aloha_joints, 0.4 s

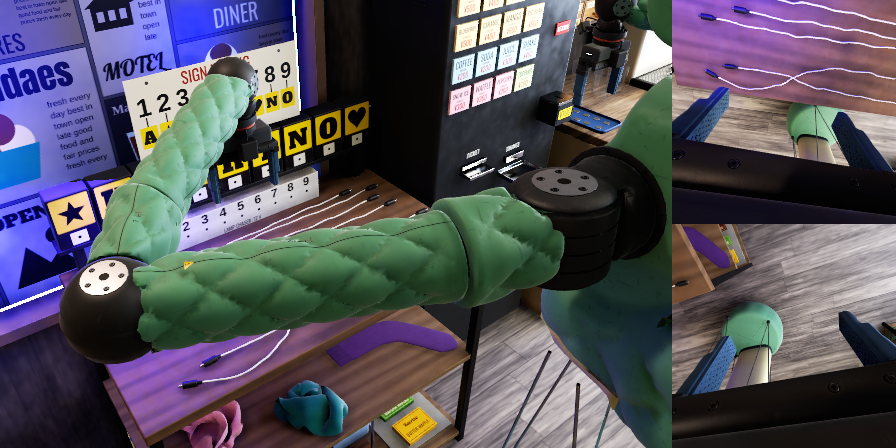R joints 83 82 -70 135 -81 100 -126, 508 -401 366, 0 0 -100, 0 -100 0, 110. L joints 84 76 -76 120 93 -98 44, 627 443 337, 0 0 -100, 0 -100 0, 110. Torso joints 717. Base. Camera -306 800 928, 71 -42 -57, -53 -85 -2
[1.470, 1.326, -1.327, 2.089, 1.620, -1.707, 0.763, 1.00, 1.449, 1.436, -1.219, 2.360, -1.421, 1.743, -2.207, 1.00, 0.717, 0.000, 0.000, 0.000]

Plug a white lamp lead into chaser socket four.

[1.441, 1.320, -1.338, 2.080, 1.548, -1.650, 0.798, 1.00, 1.448, 1.434, -1.219, 2.358, -1.422, 1.743, -2.207, 1.00, 0.717, 0.000, 0.000, 0.000]
